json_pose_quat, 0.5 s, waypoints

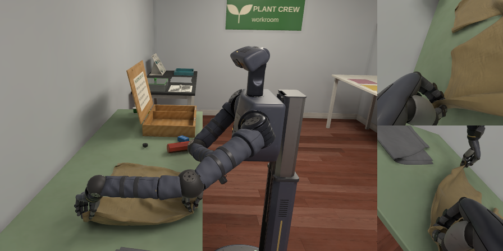R 312 213 845, 6 3 -100, 95 30 6, 0, tips 17 42 122, 21 56 126, 5 52 125, -13 48 122, -28 49 109. L 703 315 866, 17 3 -99, -53 85 -7, 0, tips 15 -42 122, 21 -56 125, 4 -55 125, -13 -49 122, -28 -52 110. Base. Camera 308 1288 1588, 2 -94 -33, -100 -3 2
{"right": {"position": [0.312, 0.213, 0.845], "rotation": [0.017, 0.589, 0.808, 0.028], "gripper": 0.000, "thumb": [0.017, 0.042, 0.122], "index": [0.021, 0.056, 0.126], "middle": [0.005, 0.052, 0.125], "ring": [-0.013, 0.048, 0.122], "little": [-0.028, 0.049, 0.109]}, "left": {"position": [0.703, 0.315, 0.866], "rotation": [0.084, -0.277, 0.957, -0.011], "gripper": 0.000, "thumb": [0.015, -0.042, 0.122], "index": [0.021, -0.056, 0.125], "middle": [0.004, -0.055, 0.125], "ring": [-0.013, -0.049, 0.122], "little": [-0.028, -0.052, 0.110]}, "base": [0.000, 0.000, 0.000]}

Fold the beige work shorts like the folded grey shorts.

{"right": {"position": [0.310, 0.192, 0.885], "rotation": [0.021, 0.582, 0.812, 0.029], "thumb": [0.018, 0.062, 0.113], "index": [0.020, 0.039, 0.120], "middle": [0.004, 0.046, 0.122], "little": [-0.027, 0.049, 0.109]}, "left": {"position": [0.702, 0.276, 0.939], "rotation": [0.081, -0.280, 0.956, -0.001], "thumb": [0.016, -0.047, 0.121], "index": [0.020, -0.048, 0.123], "middle": [0.004, -0.052, 0.124]}}
